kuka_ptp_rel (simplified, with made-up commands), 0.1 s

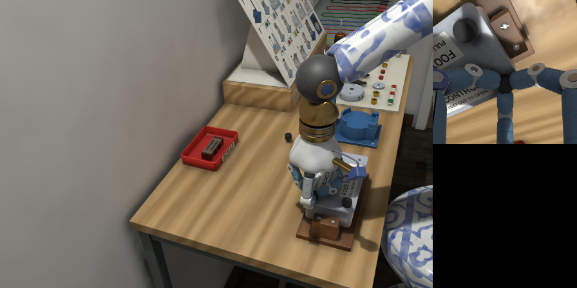R joints -6 2 25 118 -1 60 1, 358 173 79, 0 0 -100, 86 50 0, 12, tips 0 -14 132, 12 7 132, -12 7 132. Torso joints 415. Base. Camera 235 748 638, 39 -71 -59, -90 -42 -10

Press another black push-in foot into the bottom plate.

PTP_REL {A1 0.00, A2 -0.04, A3 -0.01, A4 -0.06, A5 0.02, A6 0.09, A7 -0.02}
GRIP(3.9)
SET_thumb({thumb_x 0.0, thumb_y -7.0, thumb_z 5.0})
SET_index({index_x 9.5, index_y 5.5, index_z 8.0})
SET_middle({middle_x -9.0, middle_y 5.0, middle_z 7.5})
